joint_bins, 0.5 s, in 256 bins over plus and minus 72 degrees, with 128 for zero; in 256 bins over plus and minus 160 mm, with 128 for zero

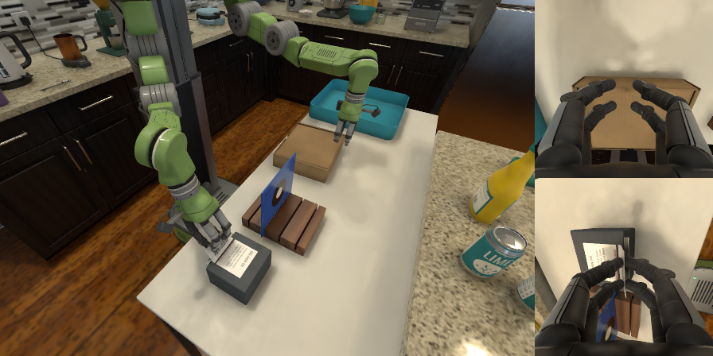R joints 40 -2 42 67 157 111 -74, 505 -475 925, 35 0 -94, -94 0 -35, 0, tips 18 -7 147, 18 7 147, -18 7 146, -18 -7 146. L joints -10 29 38 26 142 113 -113, 630 98 926, 0 1 -100, 7 -100 -1, 22, tips 18 19 146, 18 -19 146, -18 -19 146, -18 19 146. Torso joints 793. Base. Camera 764 -697 1443, -35 63 -69, 86 51 2

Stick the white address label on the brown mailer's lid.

127 129 132 128 125 134 126 0 128 129 128 128 126 127 128 127 127 128 129 128 128 128 128 128 128 128 128 46 128 128 128 128 128 128 128 128 128 128 128 128 128 128 128 128
